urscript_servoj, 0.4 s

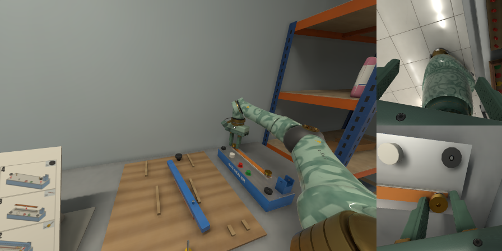R joints 128 80 -100 58 -134 123 36, 466 -678 83, 1 1 -100, 98 -18 0, 31. L joints 57 97 -30 144 142 -114 117, 331 350 63, -7 -1 -100, 49 -87 -3, 110. Torso joints 150. Base. Head -46 20. Camera 224 -67 420, 65 -67 -35, -72 -70 0
servoj([2.2296, 1.4012, -1.7486, 1.0205, -2.3355, 2.1407, 0.6278]) # right
rq_move(183) # right
servoj([1.0035, 1.6989, -0.5184, 2.5131, 2.4780, -1.9921, 2.0477]) # left
rq_move(0) # left
set_torso([0.150])
set_base([0.000, 0.000, 0.0000])
set_head([-0.7995, 0.3547])

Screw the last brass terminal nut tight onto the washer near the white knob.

servoj([2.2583, 1.4078, -1.8034, 1.0361, -2.2975, 2.1017, -0.2442]) # right
servoj([0.9967, 1.6928, -0.5322, 2.5115, 2.4582, -1.9843, 2.0439]) # left
set_torso([0.154])
set_base([0.000, 0.000, 0.0001])
